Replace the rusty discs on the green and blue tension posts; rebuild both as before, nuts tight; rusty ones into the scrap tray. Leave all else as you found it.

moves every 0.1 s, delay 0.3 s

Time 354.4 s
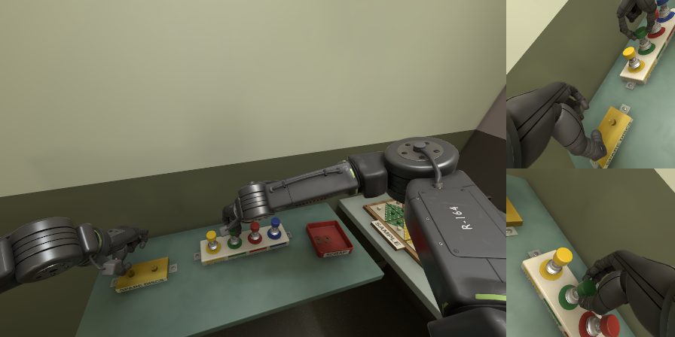C534 R486618345501600498453502588020t511522604i521555606m505556605r491535547l482535543e569549321 L432608318500600500486500401024t513486591i514435592m505463562r492466555l482468550e375558241

R501499499501572498500e415462481
R500498499501563498500e428473479
R499498499501550499500t503513497i498492498m500495498e444484481
R499498499501530499500t501505499i499497499m500498499
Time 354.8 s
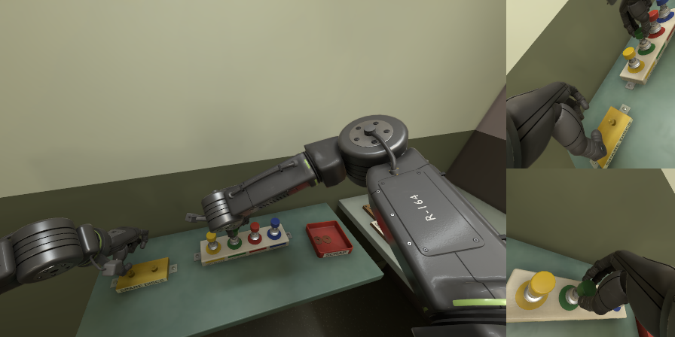C534 R486618346499600499531502595020t512522604i521555606m505555605r491536547l482535543e546538322 L432609318500600500486500401024t513486591i514435592m505463562r492466555l482468550e375558241

R500499499500511500500t500499500i500501500m500501500
R500499498499495500500t500499500m500501500
R500499498499483500500t501499500i500502500m500502500e503492498
R501499498500465499500t501498500i500502500m500502500
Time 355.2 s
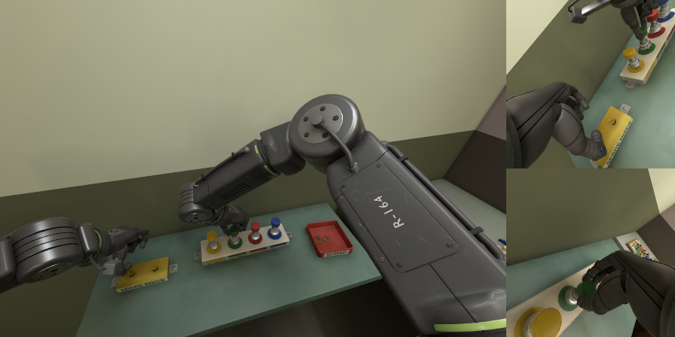C534 R486618346500600501580500561021t512521605i520555606m504555605r491536547l482535542e527530316 L432609318500600500486500401024t513486591i514435592m505463562r492466555l482468550e375558242

R501500498500448499500t500495500i500506500m500505500r500500501l500500501e535494507
R501500498499436500500t500497500m501505500r500498503l500499503e559509516
R501499498499431501500m501503500r500498505l501498503e572517517
R501499499500429501500i500501499r500499503l500499503e579526514
